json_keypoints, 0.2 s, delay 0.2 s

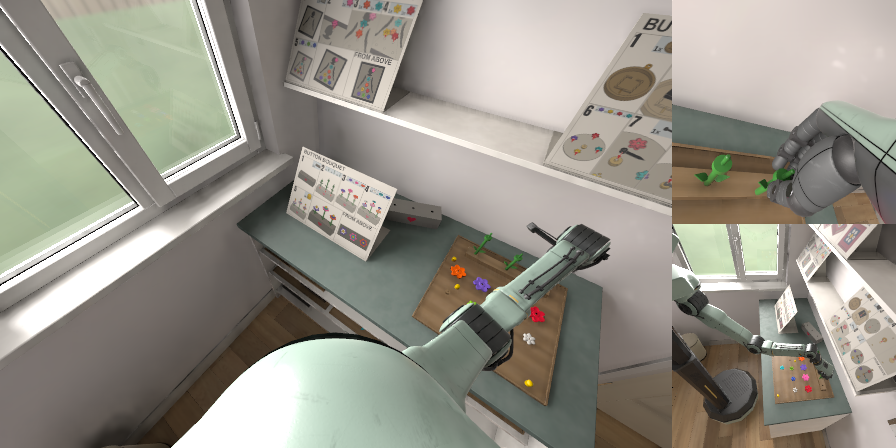R 497 -664 954, 0 -1 -100, 41 -91 1, 13, tips 20 39 149, 28 72 150, 5 71 150, -13 48 80. Base. Camera 107 -1 1637, 64 0 -77, 0 -100 0
{"arm": {"points": [497.1, -663.2, 1074.2, 490.7, -648.9, 954.1, 504.2, -679.0, 954.3], "thumb": [20.1, 39.4, 148.7], "index": [27.8, 72.1, 150.0], "middle": [5.0, 71.0, 150.1], "ring": [-13.4, 48.4, 79.7]}, "base": [0.0, 0.0, 0.000]}

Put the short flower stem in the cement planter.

{"arm": {"points": [524.1, -574.5, 1101.7, 519.3, -565.5, 981.7, 528.4, -583.5, 981.7], "thumb": [19.3, 50.3, 145.7], "index": [27.6, 69.4, 149.2], "middle": [5.5, 64.5, 147.2], "ring": [-13.5, 48.2, 80.2]}}
